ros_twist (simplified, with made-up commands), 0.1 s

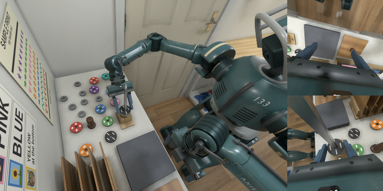R 511 -203 95, 0 71 -71, 100 -1 -1, 53. L 435 84 167, 0 0 -100, 0 100 0, 110. Base. Camera 646 120 637, -36 -52 -77, -90 43 13

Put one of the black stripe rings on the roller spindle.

right_twist: {linear: {x: 0.001, y: 0.001, z: -0.005}, angular: {x: 0.00, y: 0.00, z: 0.00}}
right_gripper: {position: 0.044}
left_twist: {linear: {x: 0.000, y: 0.000, z: 0.000}, angular: {x: 0.00, y: 0.00, z: 0.00}}
left_gripper: {position: 0.110}
cmd_vel: {linear: {x: 0.000, y: 0.000}, angular: {z: 0.00}}
